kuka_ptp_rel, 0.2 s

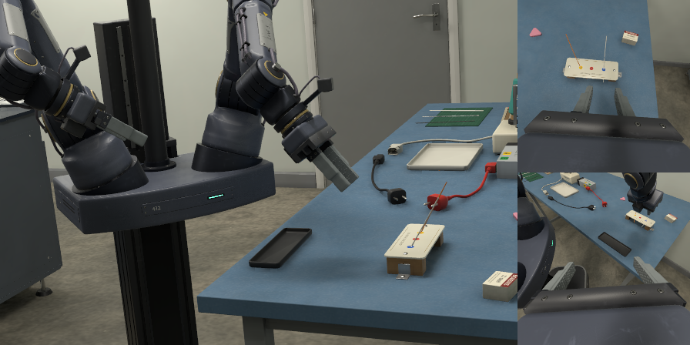R joints 14 15 -4 101 35 74 58, 429 -189 1099, 6 80 -59, 100 -3 6, 110. L joints -33 53 -18 77 -54 51 95, 642 122 1001, 48 43 -76, 66 -75 0, 40. Torso joints 542. Camera 1897 -607 1373, -89 40 -23, 43 90 -9

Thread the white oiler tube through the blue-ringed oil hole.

END
